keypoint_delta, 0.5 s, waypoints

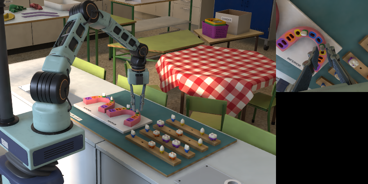R 16 793 1812, 0 100 0, 99 0 14, 22. Base. Camera 882, 1 37 93, 100 -2 0

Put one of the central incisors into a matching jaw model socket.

R521478433500501487504501514 B500500500
